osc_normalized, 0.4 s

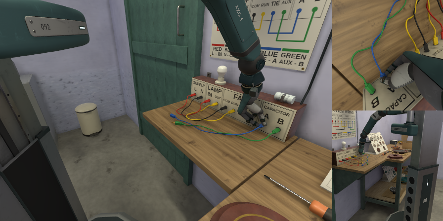R 703 172 47, 65 -34 -67, -39 61 -69, 0, tips 17 38 124, 17 59 125, 7 45 62. Base. Camera 339 -325 368, 2 89 -45, 100 -3 -2

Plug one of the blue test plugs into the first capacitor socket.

[-0.025, 0.002, -0.005, 0.000, 0.000, 0.000, 1.00, -0.010, -0.147, 0.081, -0.030, 0.151, 0.100, 0.000, 0.000, 0.000, 0.000, 0.000, 0.000]
